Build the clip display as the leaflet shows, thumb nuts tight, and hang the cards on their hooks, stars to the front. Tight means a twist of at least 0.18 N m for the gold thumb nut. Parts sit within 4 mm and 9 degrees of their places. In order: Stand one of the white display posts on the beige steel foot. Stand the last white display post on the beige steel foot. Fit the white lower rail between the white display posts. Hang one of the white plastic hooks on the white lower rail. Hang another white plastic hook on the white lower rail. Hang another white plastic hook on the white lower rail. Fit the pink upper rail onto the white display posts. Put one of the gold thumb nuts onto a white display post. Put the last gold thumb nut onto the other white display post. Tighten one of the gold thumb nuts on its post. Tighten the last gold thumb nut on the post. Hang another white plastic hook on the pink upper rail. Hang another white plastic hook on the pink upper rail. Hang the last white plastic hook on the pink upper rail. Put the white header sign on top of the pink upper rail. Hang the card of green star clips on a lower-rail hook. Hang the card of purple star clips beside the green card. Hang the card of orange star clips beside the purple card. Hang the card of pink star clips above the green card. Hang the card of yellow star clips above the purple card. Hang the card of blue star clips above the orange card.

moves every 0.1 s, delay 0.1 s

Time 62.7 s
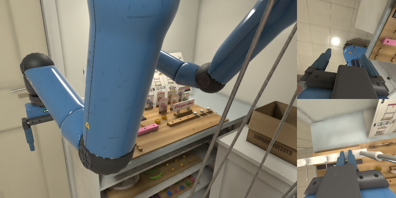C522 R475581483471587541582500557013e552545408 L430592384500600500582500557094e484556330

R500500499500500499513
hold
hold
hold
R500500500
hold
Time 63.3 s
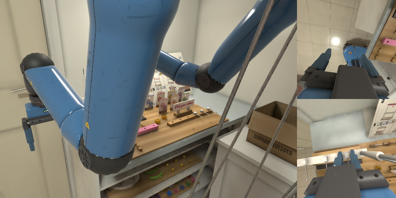C522 R475581483472587541582500557026e551545408 L430592384500600500582500557094e484556330

R501499500
R502494498
R504489494
R509485487
R513485481500501500500
R512491480498504501500
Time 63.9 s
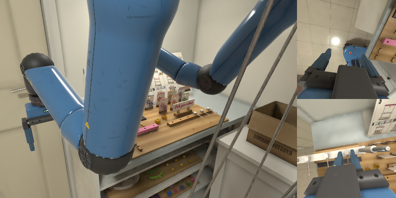C522 R477577480472587541582500557026e553546406 L429592384500600500582500557094e484556330

R510499482495507501514
R506505485492510501500
R503508487490513502500
R502511487489515502500
R502513486490515502500
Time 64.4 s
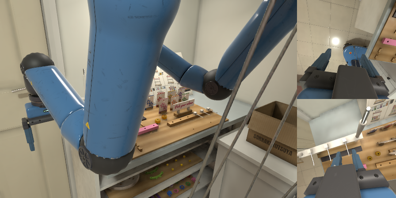C522 R482577471475590535590507544040e556549402 L430592383500600500582500557094e484556330

R501513486490514502500
R501513486489514502500
R501513486489514502500
R501513487490514502500
R501514487490515502500
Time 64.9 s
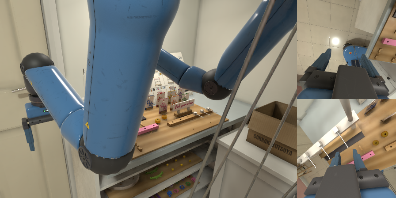C522 R483584463481595522597516515040e555548402 L430592383500600500582500557094e484556330

R501513487490515502500
R501513486490514503500
R501513486490514503500
R501513486489514502500
R500513486489514502500
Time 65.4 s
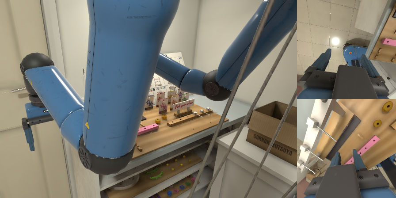C522 R484592456481598509597520484040e556549402 L430592384500600500582500557094e484556330

R500513486490514502500
R500513486490515502500
R500513487490515503500
R500512487489514503500
R500512486489514502500
